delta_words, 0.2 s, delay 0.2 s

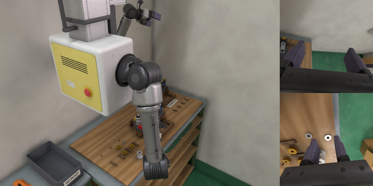R 61 902 914, 0 100 0, 80 0 -60, 36. L 85 281 1381, 84 39 39, 54 -49 -68, 94. Base. Camera 972, -1 51 86, 100 1 0

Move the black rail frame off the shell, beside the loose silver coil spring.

R right 3 up 82 away 52 open 27 L right 0
